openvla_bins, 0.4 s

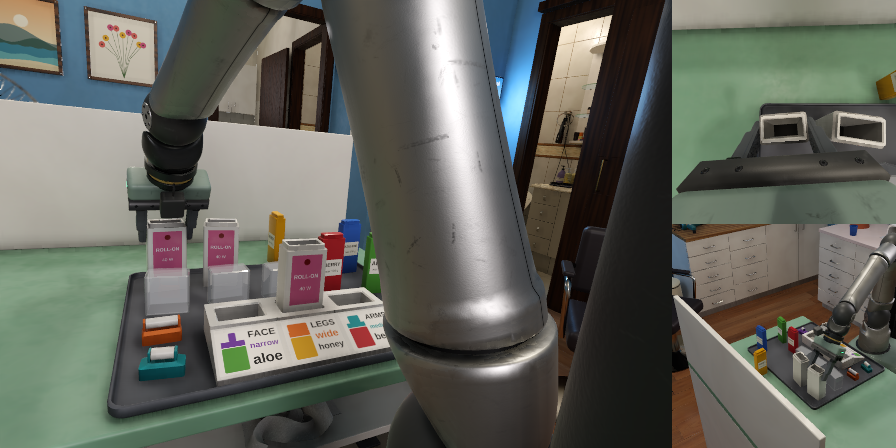R -287 14 616, -35 70 63, 86 -4 52, 60. Base. Camera 277, 9 -97 -22

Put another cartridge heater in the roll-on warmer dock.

129 116 125 127 128 128 125 128 128 128
